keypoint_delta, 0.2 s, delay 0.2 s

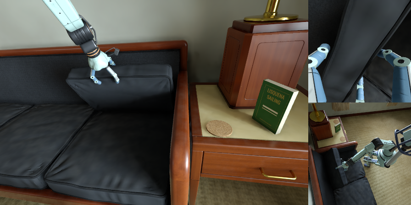R -248 277 736, 13 89 43, -16 45 -88, 113, tips 0 -83 143, 47 27 147, -48 30 147. Camera 966, -4 52 85, 100 8 0

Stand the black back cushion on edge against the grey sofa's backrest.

R501502502500503500497501488t500489496i500500500m501498500
